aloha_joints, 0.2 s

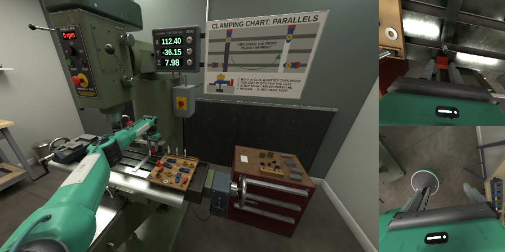R joints 162 71 -124 111 -57 115 -140, 393 -423 380, 0 0 -100, 0 -100 0, 110. L joints 80 51 -75 34 81 -89 -4, 681 683 23, 0 0 -100, -24 97 0, 39. Torso joints 677. Base. Head 32 24. Camera 133 49 552, 77 48 -41, 53 -85 0
[1.395, 0.897, -1.311, 0.598, 1.408, -1.550, -0.069, 0.35, 2.825, 1.242, -2.162, 1.929, -0.999, 2.014, -2.440, 1.00, 0.677, 0.000, 0.000, 0.000, 0.559, 0.417]

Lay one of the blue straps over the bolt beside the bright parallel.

[1.426, 0.913, -1.305, 0.631, 1.396, -1.588, -0.054, 0.35, 2.826, 1.242, -2.162, 1.929, -0.999, 2.014, -2.440, 1.00, 0.677, 0.000, 0.000, 0.000, 0.559, 0.417]
